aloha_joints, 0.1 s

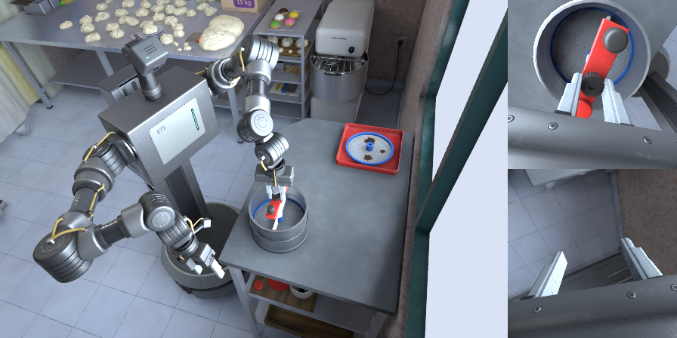R joints 103 47 -92 120 -83 -5 -125, 525 -279 124, 32 7 -94, 90 30 33, 75. L joints 130 -5 -130 84 -49 44 -60, 549 24 194, 0 0 -100, -87 -50 0, 28. Torso joints 670. Camera 1002 -468 1066, -50 45 -74, 76 64 -11
[2.277, -0.087, -2.273, 1.466, -0.863, 0.773, -1.040, 0.26, 1.804, 0.818, -1.598, 2.095, -1.450, -0.082, -2.178, 0.68, 0.670]

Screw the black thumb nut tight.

[2.281, -0.087, -2.275, 1.469, -0.857, 0.775, -1.595, 0.16, 1.806, 0.818, -1.597, 2.097, -1.451, -0.080, -2.176, 0.68, 0.669]
